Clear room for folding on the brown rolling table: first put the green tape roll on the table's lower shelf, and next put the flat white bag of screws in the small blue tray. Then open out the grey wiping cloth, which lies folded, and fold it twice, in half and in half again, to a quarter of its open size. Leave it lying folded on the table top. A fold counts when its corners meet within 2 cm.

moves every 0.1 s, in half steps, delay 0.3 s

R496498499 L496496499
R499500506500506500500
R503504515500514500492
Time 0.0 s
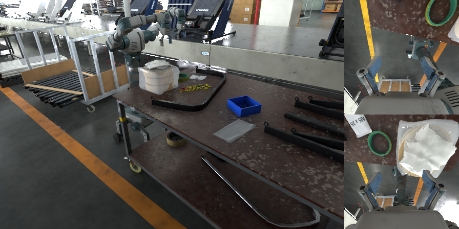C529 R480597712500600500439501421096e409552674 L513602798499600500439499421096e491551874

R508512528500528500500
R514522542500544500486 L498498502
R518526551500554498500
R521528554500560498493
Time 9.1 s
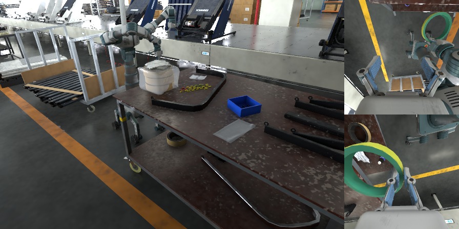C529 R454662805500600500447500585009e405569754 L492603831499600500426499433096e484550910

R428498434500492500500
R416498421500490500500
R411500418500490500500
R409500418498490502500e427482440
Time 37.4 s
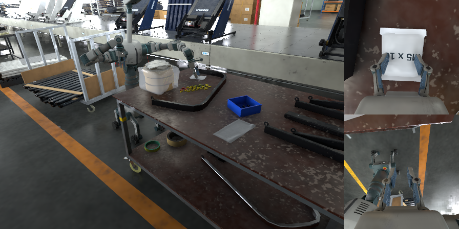C529 R385636712500600500425500434028e314617708 L545675738537591485462500408065e502623825

L502504502
hold
hold
hold
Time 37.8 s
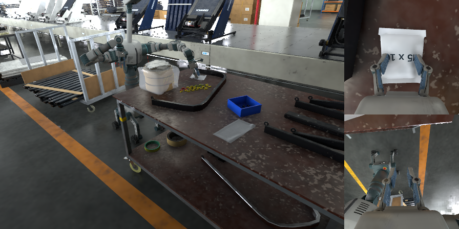C529 R385636712500600500425500434028e314617708 L546676738537591484462500408065e502623824

hold
hold
hold
hold
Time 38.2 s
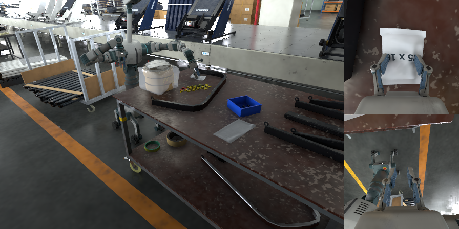C529 R385636712500600500425500434028e314618708 L546676738537591484462500408065e502624824

L499502504
L502504502
hold
hold
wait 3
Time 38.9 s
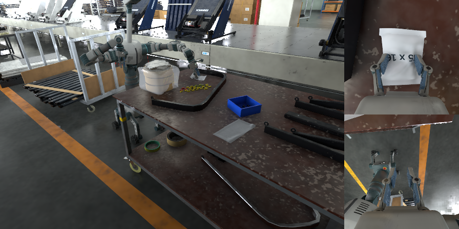C529 R385636712500600500425500434028e314617708 L546676737537591484462500408065e502624824

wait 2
L499508504500500500500
L499512504
L501512504500500500500
L501508504500500500490
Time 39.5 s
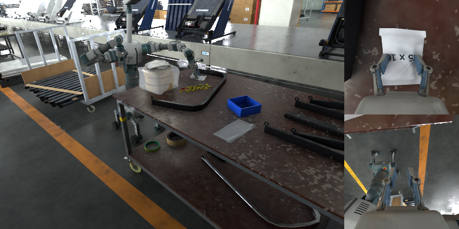C529 R385636712500600500425500434028e314617708 L546676737537591484462499408065e502624824

L499506506500500500490
L499506506500500500490
L499508506500500502490
L497506504502500502490
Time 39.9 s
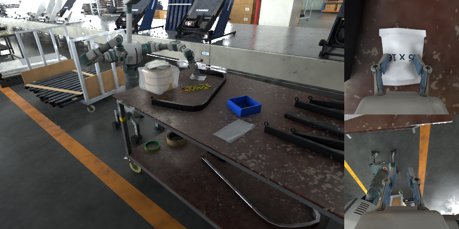C529 R385636712500600500425500434028e314617708 L546677737538591483461499408058e502624824

L497508504502500500490
L495508503500500500490
L495510505500500500490
L497510504500500502490
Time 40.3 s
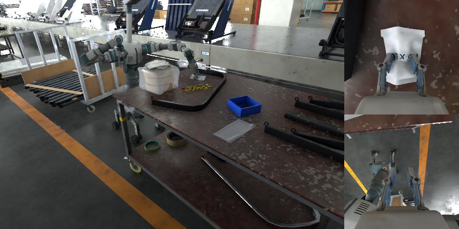C529 R385636712500600500425500434028e314617708 L545676738538591483461499408040e503624825

L497510504500500502490
L495512503500500502490
L496512501502500502490
L498512502502500502491
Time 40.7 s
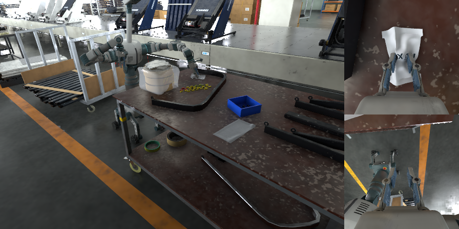C529 R385636712500600500425500434028e314617708 L545676738538591483461499408026e503624826

L498512502500500502493
L500512502500500500494
L499512504500500500495
L499512504500500502495
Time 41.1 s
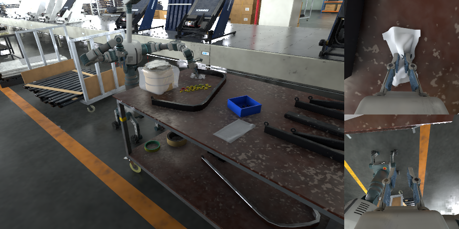C529 R385636712500600500425500434028e314618708 L544676738538591483461499408011e503624826

L502512502502500502495
hold
hold
hold
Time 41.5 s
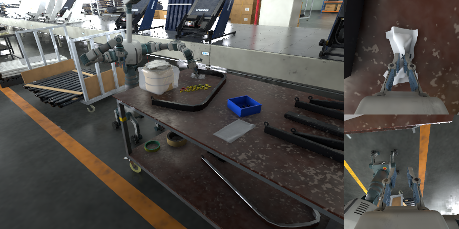C529 R385636712500600500425500434028e314618708 L544676738538591483462499408009e503624826

hold
L499512504
hold
hold
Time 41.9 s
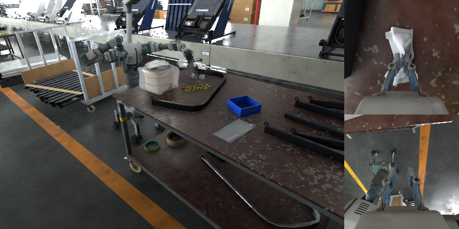C529 R384636712500600500425500434028e314617708 L544676738538591483462499408009e503624826

hold
hold
L499500504
L497486505
L494460507
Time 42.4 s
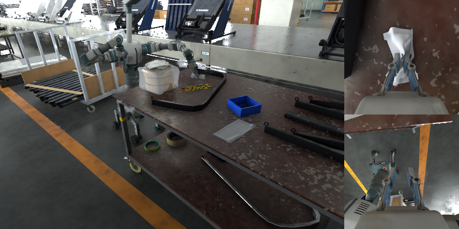C529 R385636712500600500425500434028e314617708 L544676738538591483462499408009e503624826

L492432511
L489414514e491460502
L484410517500504502500e492456507
L477406524500508502500e496456518
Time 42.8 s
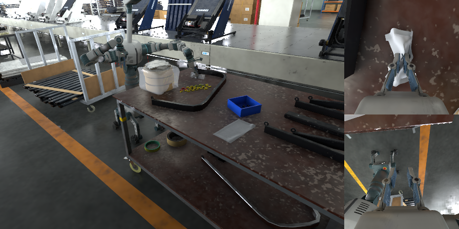C529 R385636712500600500425500434028e314618708 L544672739537591484462499408007e503622826

L471404533502510500500
L466396538502510500500
L463396541502512502500
L463396541502514502490
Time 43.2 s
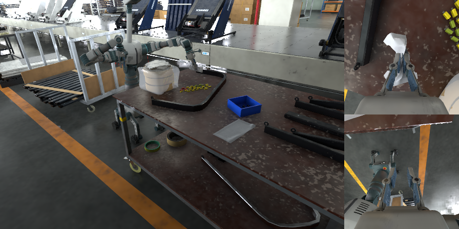C529 R385636712500600500425500434028e314617708 L541654742536591483459499409005e503612831

L462396543502514502500e489456524
L462394543502514502500e485454521
L463396541502514502500e483456515
L463398539502514502500
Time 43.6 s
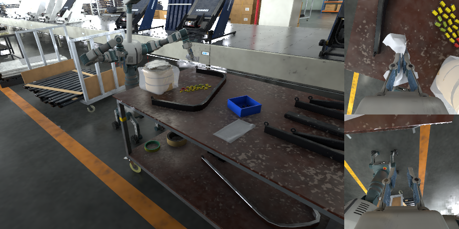C529 R385636712500600500425500434028e314617708 L533632750534592480451500413004e503603839

L466408538502512502500
L473430529502508500500
L484454519502506500500
L492478509
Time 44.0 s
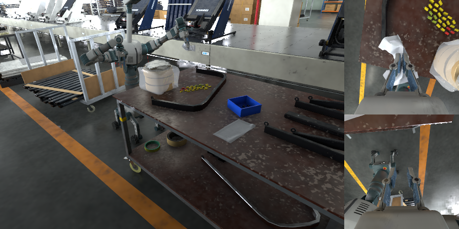C529 R385636712500600500425500434028e314617708 L525610759531592477442500419004e500593844

L497492504
hold
hold
hold
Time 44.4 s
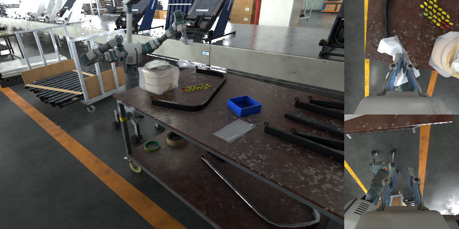C529 R385636712500600500425500434028e314617708 L521599763529593477438500422004e497588845

hold
hold
hold
hold
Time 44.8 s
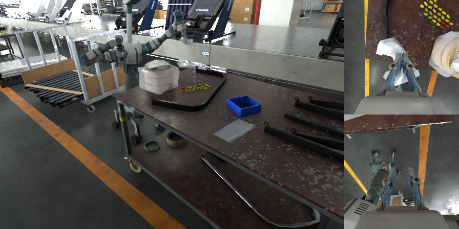C529 R385636712500600500425500434028e314617708 L521599763529593477438500421004e497588845

hold
hold
hold
hold
